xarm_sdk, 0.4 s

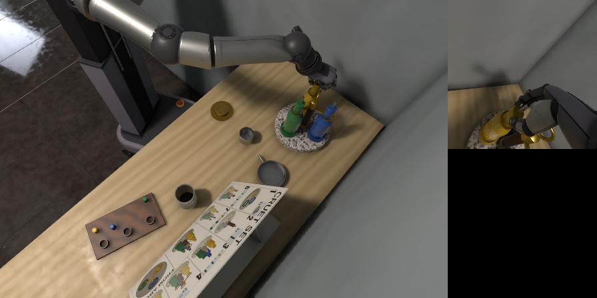R 709 -91 184, -1 19 -98, 99 13 2, 18, tips 12 23 104, 20 54 105, 5 55 105, -8 36 47. Base. Camera 614 -680 873, -13 40 -91, 95 32 0
arm.set_servo_cartesian([709.3, -90.8, 184.5, 178.9, -11.2, 97.5])
arm.set_gripper_position(194)
arm.move_thumb(12.3, 23.5, 104.0)
arm.move_index(20.2, 53.8, 105.2)
arm.move_middle(5.5, 55.0, 105.0)
arm.move_ring(-8.3, 36.5, 46.7)
base.move(0.0, 0.0, 0.0)

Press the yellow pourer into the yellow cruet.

arm.set_servo_cartesian([709.5, -90.6, 182.1, 178.8, -11.2, 97.5])
arm.set_gripper_position(298)
arm.move_thumb(12.3, 17.6, 104.2)
arm.move_index(20.4, 59.5, 105.4)
arm.move_middle(5.7, 60.7, 105.2)
arm.move_ring(-8.3, 36.5, 46.6)
base.move(0.2, -0.1, 0.0)
